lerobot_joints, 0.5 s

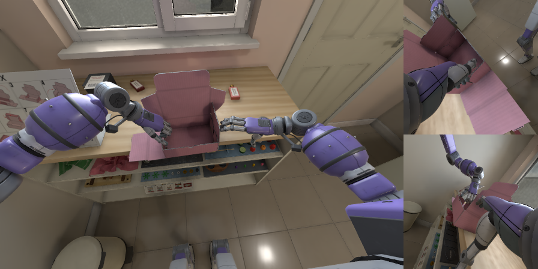R joints 25 46 -18 91 115 -64 -82, 412 -176 923, 13 52 -85, 20 82 53, 96, tips 15 -36 107, 20 130 107, 4 130 108, -13 131 104. L joints 65 44 -61 97 72 -72 -46, 461 152 920, 12 27 -95, -6 96 27, 0, tips 65 -95 79, 21 -78 103, 6 -82 109, -13 -77 104. Torso joints 506. Base. Head -6 54. Camera 111 -8 1391, 58 -6 -81, -10 -99 0
{"right_j1.pos": 25.2, "right_j2.pos": 45.8, "right_j3.pos": -18.0, "right_j4.pos": 90.8, "right_j5.pos": 114.6, "right_j6.pos": -64.2, "right_j7.pos": -82.4, "right_grip.pos": 100, "right_thumb_x.pos": 14.9, "right_thumb_y.pos": -36.1, "right_thumb_z.pos": 106.6, "right_index_x.pos": 20.2, "right_index_y.pos": 129.7, "right_index_z.pos": 106.9, "right_middle_x.pos": 4.3, "right_middle_y.pos": 130.1, "right_middle_z.pos": 108.2, "right_ring_x.pos": -12.8, "right_ring_y.pos": 130.8, "right_ring_z.pos": 104.3, "left_j1.pos": 65.4, "left_j2.pos": 43.5, "left_j3.pos": -60.9, "left_j4.pos": 97.2, "left_j5.pos": 72.2, "left_j6.pos": -72.3, "left_j7.pos": -45.6, "left_grip.pos": 0, "left_thumb_x.pos": 64.6, "left_thumb_y.pos": -95.2, "left_thumb_z.pos": 79.4, "left_index_x.pos": 21.3, "left_index_y.pos": -78.1, "left_index_z.pos": 103.1, "left_middle_x.pos": 5.7, "left_middle_y.pos": -81.6, "left_middle_z.pos": 109.3, "left_ring_x.pos": -12.6, "left_ring_y.pos": -77.1, "left_ring_z.pos": 104.0, "t1.pos": 506.2, "forward.pos": 0.0, "left.pos": 0.0, "turn_left.pos": 0.0, "pan.pos": -6.0, "tilt.pos": 54.1}

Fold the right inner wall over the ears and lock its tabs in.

{"right_j1.pos": 25.7, "right_j2.pos": 45.8, "right_j3.pos": -18.2, "right_j4.pos": 90.7, "right_j5.pos": 114.4, "right_j6.pos": -64.3, "right_j7.pos": -82.1, "right_grip.pos": 100, "right_thumb_x.pos": 14.6, "right_thumb_y.pos": -35.7, "right_thumb_z.pos": 107.0, "right_index_x.pos": 20.4, "right_index_y.pos": 129.9, "right_index_z.pos": 106.9, "right_middle_x.pos": 4.4, "right_middle_y.pos": 129.8, "right_middle_z.pos": 108.6, "right_ring_x.pos": -12.7, "right_ring_y.pos": 130.2, "right_ring_z.pos": 104.7, "left_j1.pos": 65.2, "left_j2.pos": 42.2, "left_j3.pos": -61.9, "left_j4.pos": 94.1, "left_j5.pos": 72.1, "left_j6.pos": -73.0, "left_j7.pos": -46.2, "left_grip.pos": 0, "left_thumb_x.pos": 64.3, "left_thumb_y.pos": -95.6, "left_thumb_z.pos": 79.3, "left_index_x.pos": 24.5, "left_index_y.pos": -84.3, "left_index_z.pos": 106.5, "left_middle_x.pos": 3.4, "left_middle_y.pos": -88.1, "left_middle_z.pos": 113.3, "left_ring_x.pos": -13.7, "left_ring_y.pos": -79.5, "left_ring_z.pos": 107.2, "t1.pos": 504.8, "forward.pos": 0.0, "left.pos": 0.0, "turn_left.pos": 0.0, "pan.pos": -6.0, "tilt.pos": 54.1}
